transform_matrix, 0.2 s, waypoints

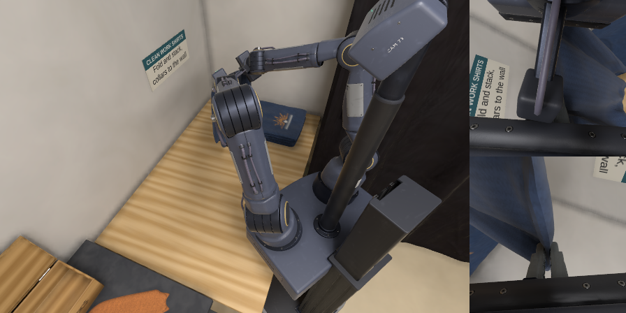R 626 -113 431, 81 -24 -54, 59 21 78, 7. L 581 9 430, 78 -40 -47, -59 -21 -78, 7. Base. Camera -207 459 980, 58 -35 -74, -56 -83 -5
right matrix: 0.071 0.589 0.805 0.626 0.948 0.212 -0.239 -0.113 -0.312 0.780 -0.543 0.431; gripper: 0.007
left matrix: -0.215 -0.585 0.782 0.581 -0.889 -0.213 -0.404 0.009 0.403 -0.782 -0.475 0.430; gripper: 0.007
base: 0.000 0.000 0.000

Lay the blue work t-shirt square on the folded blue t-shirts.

right matrix: 0.033 0.546 0.837 0.657 0.956 0.228 -0.187 -0.135 -0.293 0.806 -0.515 0.431
left matrix: -0.183 -0.543 0.820 0.607 -0.907 -0.229 -0.354 -0.015 0.380 -0.808 -0.450 0.432; gripper: 0.004
base: 0.000 0.000 -0.001
